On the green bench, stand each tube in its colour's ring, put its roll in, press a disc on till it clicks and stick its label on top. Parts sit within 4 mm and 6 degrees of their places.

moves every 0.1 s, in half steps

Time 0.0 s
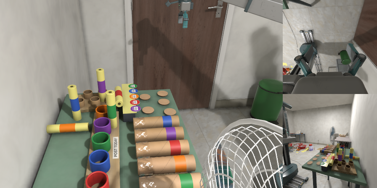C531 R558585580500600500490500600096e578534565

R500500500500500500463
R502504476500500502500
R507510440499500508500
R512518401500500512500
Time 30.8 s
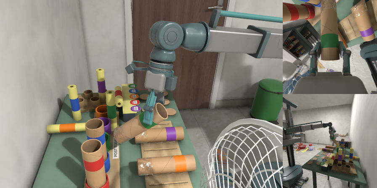C531 R506598381489597477549526583051e539548400

R424468539478526463500
R424472539478526463500
R422474539478524463500
R420476538478524463500
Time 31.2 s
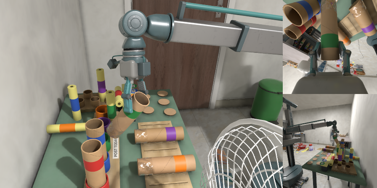C531 R493594387505594465565523572051e517545410

R418480536478524463500
R416484535481524462500
R415488533478524463500
R415492533478524463500
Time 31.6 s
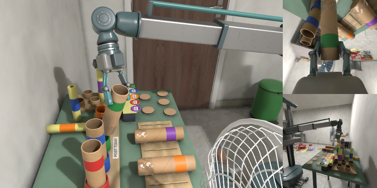C531 R480591392519586453579515560051e496545421

R415498531478526463500
R417508530480524464500
R428524525480522466500
R444536518481520470500
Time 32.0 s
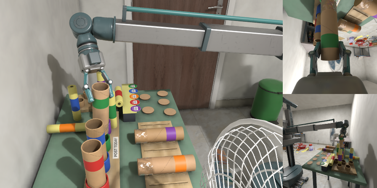C531 R467593397528575441588505548051e477551431

R466532510488514479500
hold
hold
R500500500
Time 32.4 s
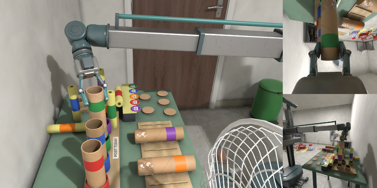C531 R464596398530571436590500543051e471558436

hold
hold
R500524500
R500548500
R500570500
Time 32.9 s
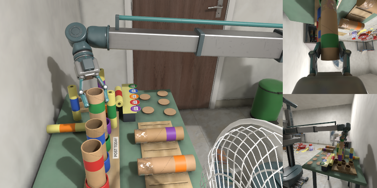C531 R464599398530571436590500543051e471560436

R500572500
R500562500
R500548500
R500532500
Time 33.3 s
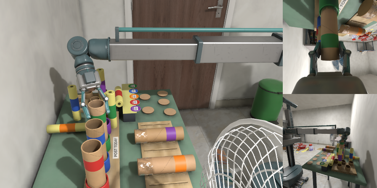C531 R464610398530571436590500543051e471570436

hold
hold
hold
hold
R500502500500500498513
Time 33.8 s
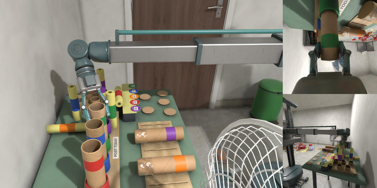C531 R464612398530571436590500543051e471572436

hold
hold
hold
hold
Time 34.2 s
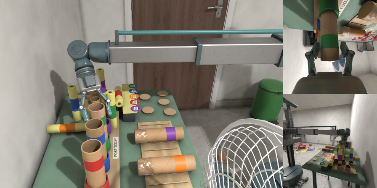C531 R464612398531571436590500543064e471572436

hold
R500494502
R496462509
R492430521502500502500
R492414531511498508500
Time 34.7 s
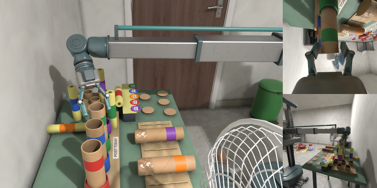C531 R463607399531571436590500543064e471568437

R497420540524496515490
R505438550533492518500
R512450557539490521500
R517460562541490522500
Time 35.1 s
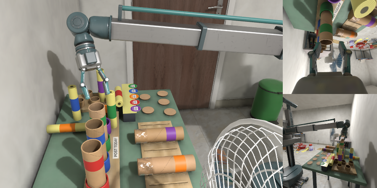C531 R463595408525584452588501547054e473552437

R521468565542490524500
R522476567542490524500
R524484569542490524500
R523494571542490524500
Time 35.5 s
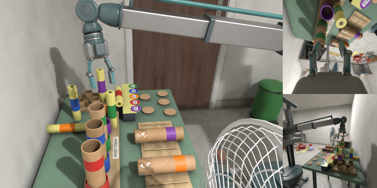C531 R467591419514595474585502552054e482541435

R522504569540490524500
R520524559540490524500
R514538545537490521500
R507534526528494515500
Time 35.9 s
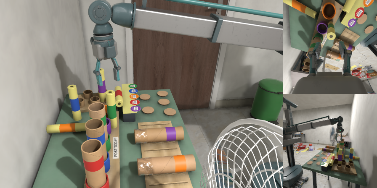C531 R470595428502600495582501557054e492541433

hold
hold
hold
hold
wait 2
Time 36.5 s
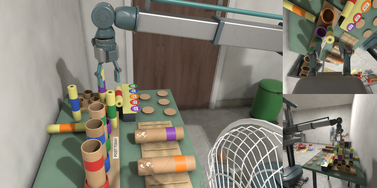C531 R470596429500600500582500558054e495543431

R502526500
R502550498
R502562498
R500554498
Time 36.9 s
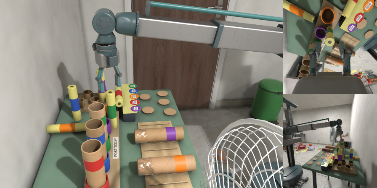C531 R470602429500600500582500558054e495548431

R500534500
hold
hold
R500500500500500500476
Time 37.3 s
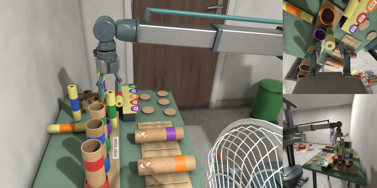C531 R470607429500600500582500558054e495552431

hold
hold
hold
hold
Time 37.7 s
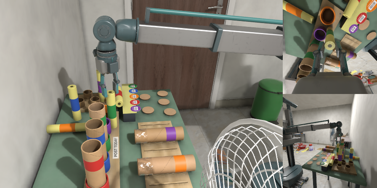C531 R470606429500600500582500558033e495552431

hold
hold
hold
R503464505
R507428507
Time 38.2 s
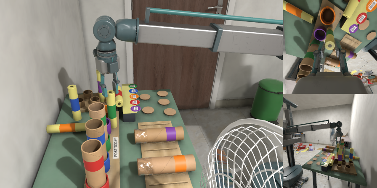C531 R470606429500600500582500558032e495552431

R508388510
R509370506
R504362491
R497360471
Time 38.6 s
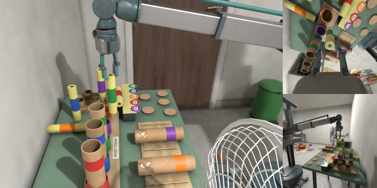C531 R472586430500600500582500558032e496534432

R491366450
R484372432
R479384417
R475398406
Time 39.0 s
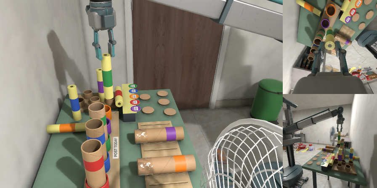C531 R470565420500600500582500558032e493515423

R471424393
R470452389
R473490402
R479520427
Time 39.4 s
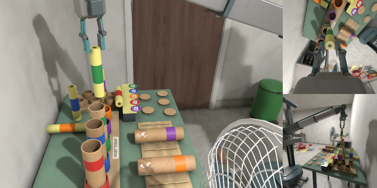C531 R465555403500600500582500558032e488506408

R488528457498500500500
hold
hold
hold
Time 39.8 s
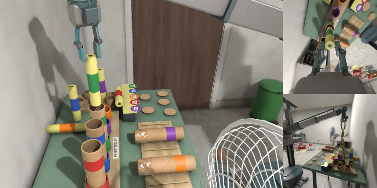C531 R464559398500600499582500558032e487509403

hold
hold
R500538500
R500576500
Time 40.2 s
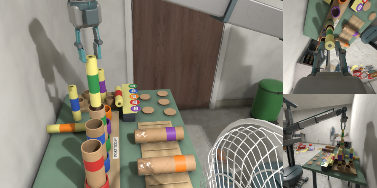C531 R464561397500600499582500558032e487510403

R500610500
R500620500
R500620500
R500618500
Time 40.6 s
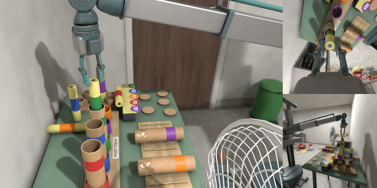C531 R464580397500600499582500558032e487526403

R500610500
R500598500
R502578500
R500558500500500500511
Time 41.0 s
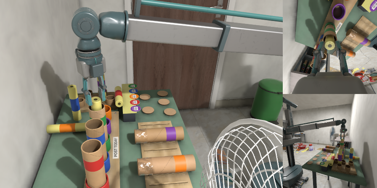C531 R464596397500600499582500558032e487541403

R500534500
R500516500
hold
hold
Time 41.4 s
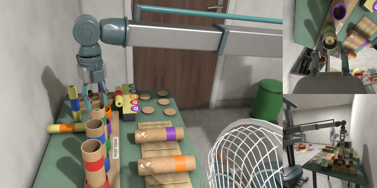C531 R464599397501600499582500558043e488545403

hold
R502468511508504501500
R505440527516508503503
R511444561526514505500
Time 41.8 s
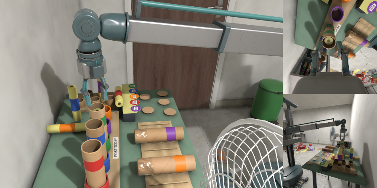C531 R464594400500600504583498556045e488542403

R519474595532520504500
R523518618536522505500
R524546624538524505500
R524562622540522505500
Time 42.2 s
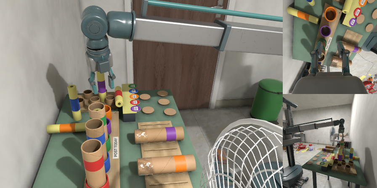C531 R467596418499597523589491544046e492543408

R523572616540522505500
R522578612540522505500
R521584606540524505500
R520584599539522507500
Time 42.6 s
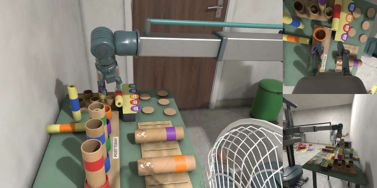C531 R471609436500590544595486529046e495557415

R518584589537522507500
R517578572531518506500
R513566553526514505500
R509544530
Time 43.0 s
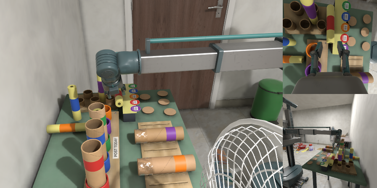C531 R473621448502581559597485517046e497574418

R504522513508504501500
hold
hold
hold
R501514504500500498500
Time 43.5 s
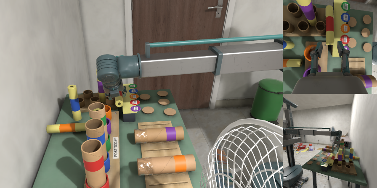C531 R474623449503579561598485516046e497577418

R502530511500502498500
R505548517
R507556520
R507554518
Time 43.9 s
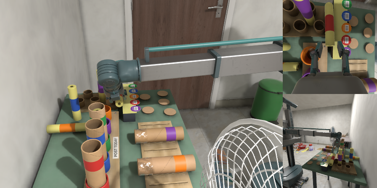C531 R474629451504579561598484515046e497583420

R506544513
R502526509
hold
hold
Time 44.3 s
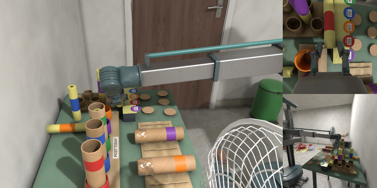C531 R475634453504579561598484515046e497588421

R500502500500500500483
hold
hold
hold
